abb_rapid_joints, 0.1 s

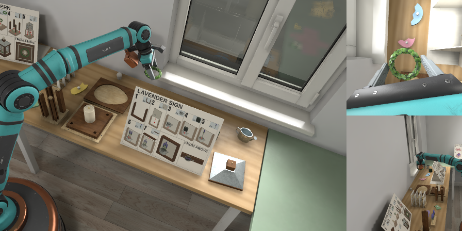R joints 30 22 68 -17 74 -129, 792 -491 1000, 8 -37 -93, -98 -20 -1, 86. Base. Camera -260 -740 1953, 65 6 -76, 27 -95 15
MoveAbsJ [29.8,22.3,68.3,-16.9,74.3,-128.7], vmax, fine, tool0;
g_MoveTo 85.7;
Set_base [0.0,0.0,0.0];

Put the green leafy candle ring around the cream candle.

MoveAbsJ [27.9,16.0,76.0,-18.8,77.4,-116.5], vmax, fine, tool0;
g_MoveTo 76.0;
Set_base [0.2,0.0,0.0];
